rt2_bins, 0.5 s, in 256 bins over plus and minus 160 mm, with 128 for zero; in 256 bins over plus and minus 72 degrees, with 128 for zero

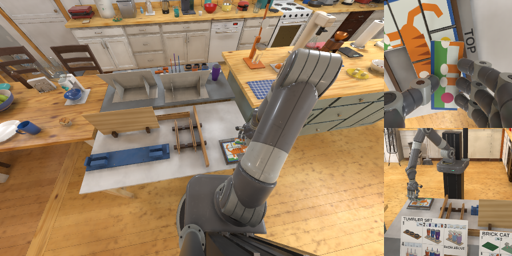R 472 -203 92, 1 0 -100, 100 -10 1, 23, tips 0 -25 176, 30 22 179, 0 22 178, -30 22 178. Base. Camera 11 159 900, 56 2 -83, 3 -100 0

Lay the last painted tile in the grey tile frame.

0 64 116 109 128 128 155 241 128 128 128 128 128 128 128 128 128 128 128 128 128 128 128
